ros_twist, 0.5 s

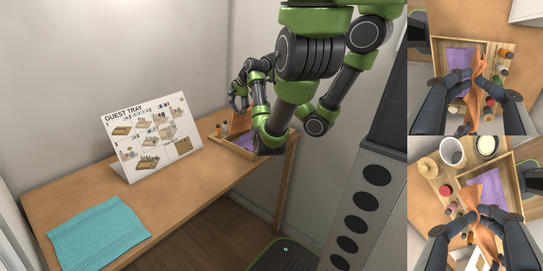R 500 -229 188, -1 0 -100, -96 29 1, 0, tips 0 -5 141, 12 12 145, -12 11 145. L 498 -78 188, 0 0 -100, 100 0 0, 2, tips 0 7 142, 12 -13 146, -12 -11 145. Base. Camera -172 787 677, 63 -60 -50, -69 -72 -2

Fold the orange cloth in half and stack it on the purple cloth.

right_twist: {linear: {x: 0.059, y: -0.013, z: -0.006}, angular: {x: -0.01, y: -0.03, z: 0.00}}
right_gripper: {position: 0.000}
right_thumb: {thumb_x: 0.000, thumb_y: 0.000, thumb_z: 0.000}
right_index: {index_x: 0.000, index_y: 0.000, index_z: 0.000}
right_middle: {middle_x: 0.000, middle_y: 0.000, middle_z: 0.000}
left_twist: {linear: {x: 0.049, y: -0.015, z: -0.012}, angular: {x: 0.00, y: -0.04, z: 0.00}}
left_gripper: {position: 0.000}
left_thumb: {thumb_x: 0.000, thumb_y: 0.000, thumb_z: 0.000}
left_index: {index_x: 0.000, index_y: 0.000, index_z: 0.000}
left_middle: {middle_x: 0.000, middle_y: 0.000, middle_z: 0.000}
cmd_vel: {linear: {x: 0.000, y: 0.000}, angular: {z: 0.000}}
